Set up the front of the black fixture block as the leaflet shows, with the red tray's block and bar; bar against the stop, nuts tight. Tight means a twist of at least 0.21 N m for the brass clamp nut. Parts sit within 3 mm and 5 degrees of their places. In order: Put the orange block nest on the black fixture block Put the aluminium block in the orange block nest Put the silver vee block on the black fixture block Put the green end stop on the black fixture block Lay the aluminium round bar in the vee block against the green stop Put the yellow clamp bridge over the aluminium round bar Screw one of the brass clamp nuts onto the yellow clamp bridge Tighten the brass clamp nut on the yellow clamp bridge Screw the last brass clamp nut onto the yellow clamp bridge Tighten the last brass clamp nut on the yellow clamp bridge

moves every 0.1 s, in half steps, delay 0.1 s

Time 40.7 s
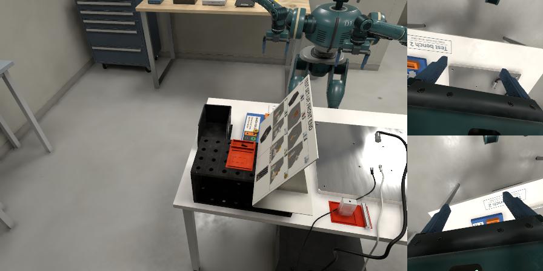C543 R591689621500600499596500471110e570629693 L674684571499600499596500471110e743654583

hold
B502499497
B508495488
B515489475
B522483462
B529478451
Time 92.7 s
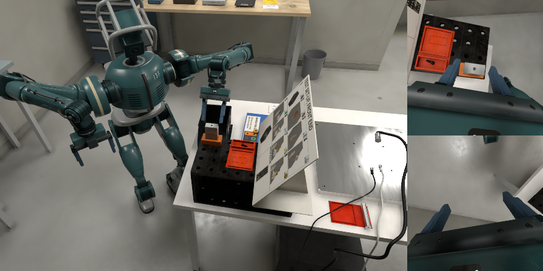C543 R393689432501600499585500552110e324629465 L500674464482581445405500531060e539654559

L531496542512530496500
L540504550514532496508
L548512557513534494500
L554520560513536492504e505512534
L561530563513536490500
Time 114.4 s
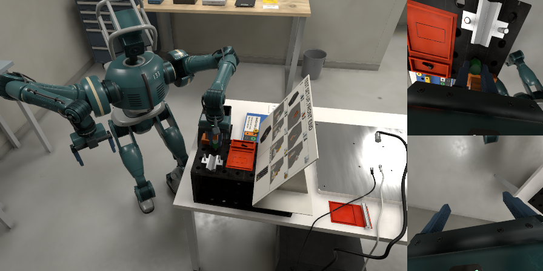C543 R393689432501600499585500552110e324629465 L502694450500600500402500520024e517642523

L500510500
L502510500
L500510500
L500510500
L500510500
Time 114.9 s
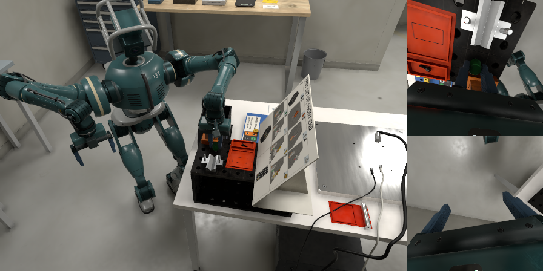C543 R393689432501600499585500552110e324629465 L502697450500600500402500520024e518643523

L500510500
L500510500
L500508500
L500506500
L500504500
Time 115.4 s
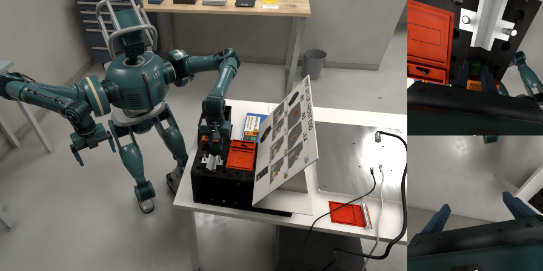C543 R393689432501600499585500552110e324629465 L502699450500600500402500520024e518644523

hold
hold
L500500500500500500514
L500500500500500500509
hold
hold
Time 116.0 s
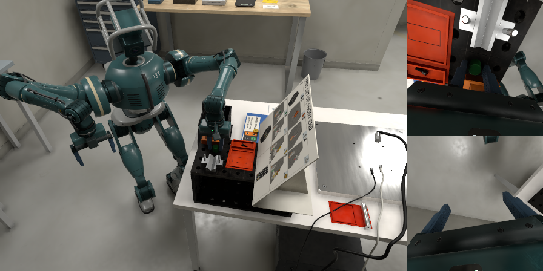C543 R393689432501600499585500552110e324629465 L502699450500600500402500520033e518644523

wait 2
L500486500
L500470500
L500450500
L501438504
L506424513502504500500e486466512
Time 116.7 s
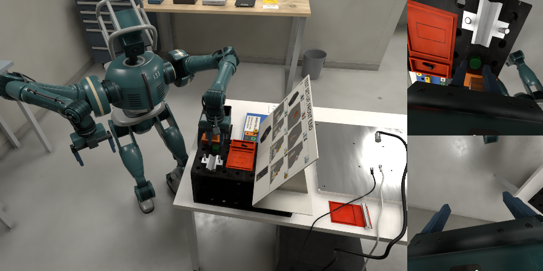C543 R393689432501600499585500552110e324629465 L502690450500600500402500520033e517641523

L514416524504508499500
L525426545504512499500
L534446561504514499504
L545472578506514499500
L548494588506514497500
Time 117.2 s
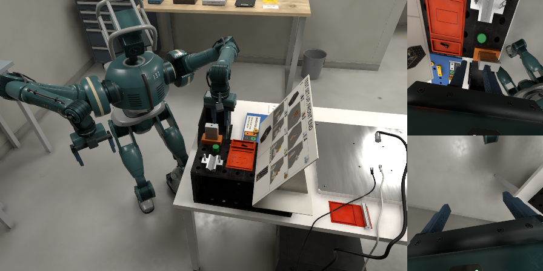C543 R393689432501600499585500552110e324629465 L509673464501600503405500531037e520634534

L551512591506514497500
L551522591506514499500
L551530589506512499500e539518581
L550534587506512499500
L548534586506512499503
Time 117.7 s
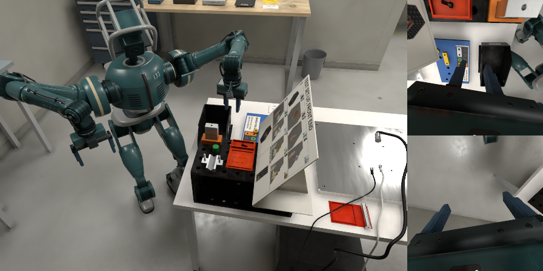C543 R393689432501600499585500552110e324629465 L523679489504600507410500543037e532639557

L548538586506512499500
L548540586506512497496
L548540586504512497500
L548540586504512497500
L548540586506512497500
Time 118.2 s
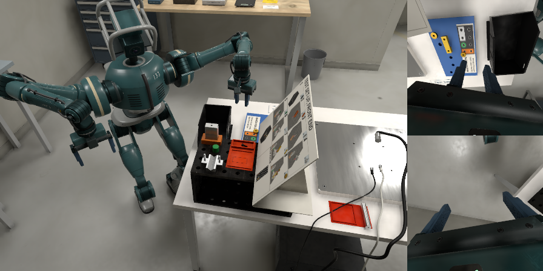C543 R393689432501600499585500552110e324629465 L537691514507599511416500554035e538651579

L548538584506514497500e500546575
L545536578506514497500
L539530569506514497500
L534524559506512497500
L525516545504510497500
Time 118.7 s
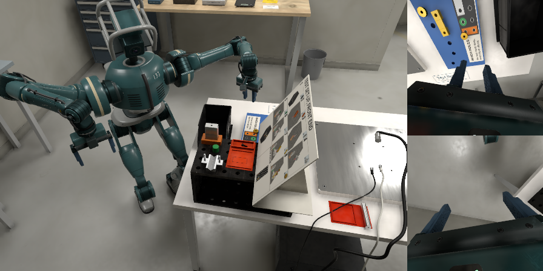C543 R393689432501600499585500552110e324629465 L547699532511598514422500563035e537664597

L517510530502508498500
L508504515502506498500
hold
hold
hold
B498501498
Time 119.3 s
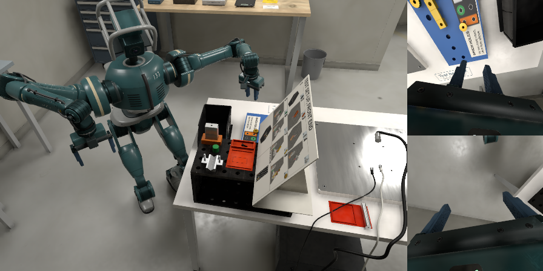C543 R393689432501600499585500552110e324629465 L549701536513598514425500566035e536668600

B493503492
L500500500 B484506482
B475509472
B467512463
B461516455
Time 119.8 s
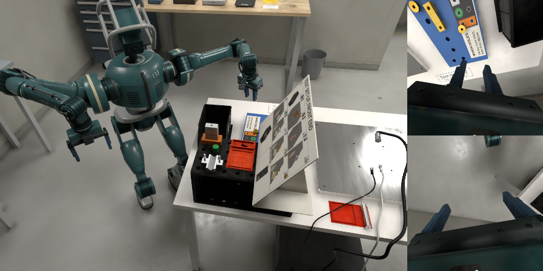C543 R384689442501600499588500547110e316629482 L546701536514598514429500571035e538667600

B455519448
B449521441
B445523436
B441525432
B438527428
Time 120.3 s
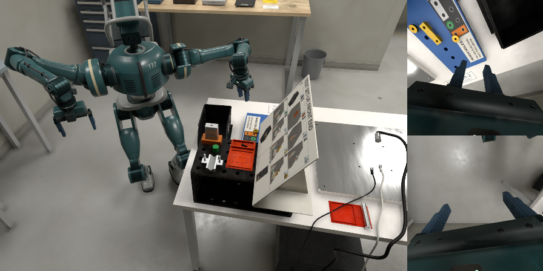C543 R358689479501600499596500527110e300629535 L537701535516598510446500584035e543667600

B436528426
B436528426
B437527426
B439527427
B441526430
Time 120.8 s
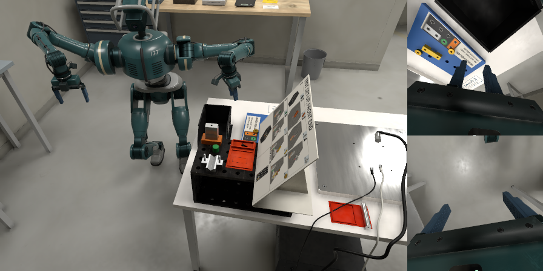C543 R338689533500600499600500499110e298629604 L525701538519598505472500596035e549667599

B444524435
B448521441
B453519446
B460516454
B467513462
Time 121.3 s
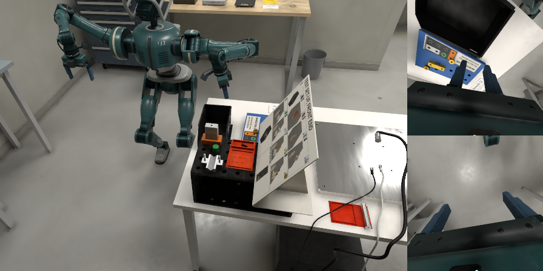C543 R333689581500600499597500476110e309629656 L517701543519598501494500600035e553667597

B475510470
B483507479
B491503489
B496501496
B494503493
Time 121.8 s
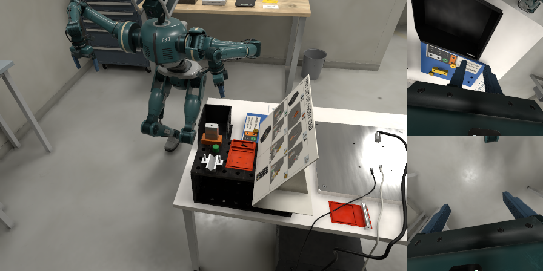C543 R334689598500600499595500468110e315629671 L514701545519598499503500600035e554667595

B488507485
B481510476
B474514468
B469518460
B464522453
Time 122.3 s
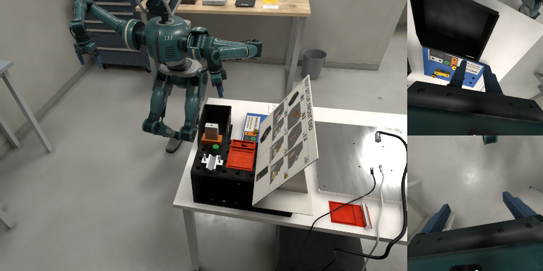C543 R337689616500600499591500459110e326629691 L511701546519598497513500599035e557667592

B459524447
B454527441
B450530436
B447533431
B445535427
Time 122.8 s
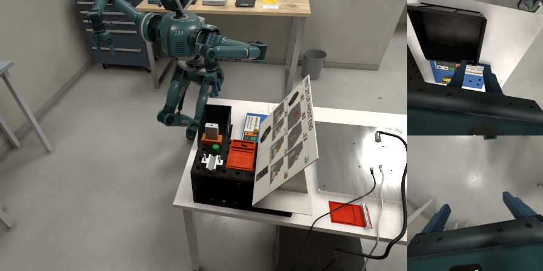C543 R354689658500600499579500439110e360629733 L507701549518598493535500594035e562667584

B443536424
B441537422
B440538419
B440538420
B439539419
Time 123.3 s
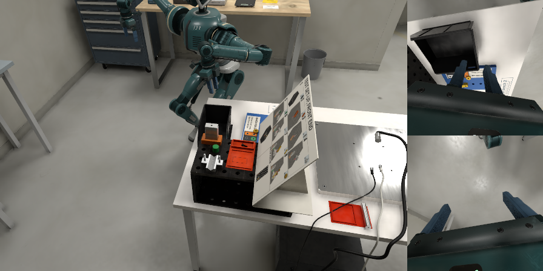C543 R383689699499600499561500420110e415629774 L502701554516598489558500581035e564667572

B440538420
B441537423
B443535426
B447533429
B450531433
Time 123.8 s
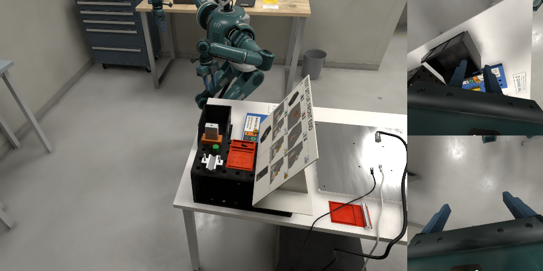C543 R428689734499600499535500406110e479629796 L500701561512598485579500561035e564667560

B453529439
B457526445
B462522451
B468519457
B473515465
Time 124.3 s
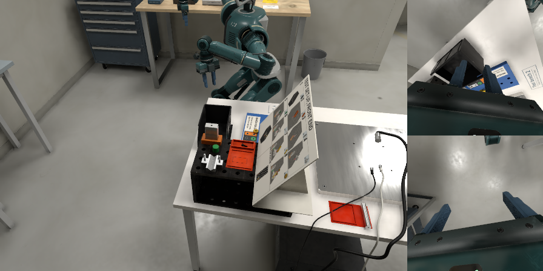C543 R465689750499600500514500401110e525629800 L499701566508598483590500543035e562667552

B479512473
B485508481
B492505488
B496502496
B495503500
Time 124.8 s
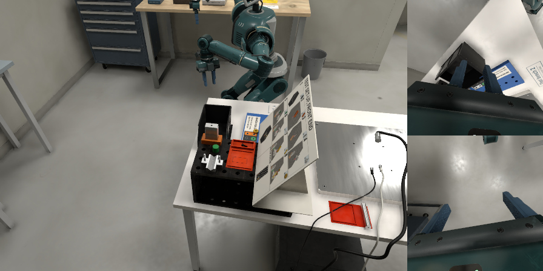C543 R480689754499600500506500400110e540629799 L498701567507598482594500535035e561667549

B489506500
B482510499
B475513499
B469517499
B464520499
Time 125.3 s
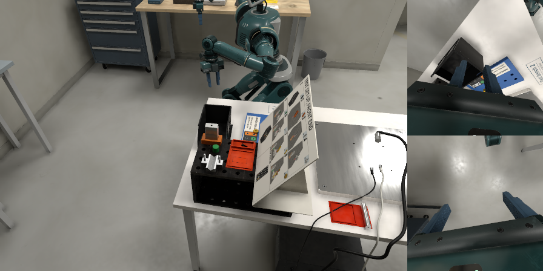C543 R488689750499600500506500400110e551629794 L507701563507598482594500535035e571667544

B459523498
B454525498
B450528498
B446530498
B443532498
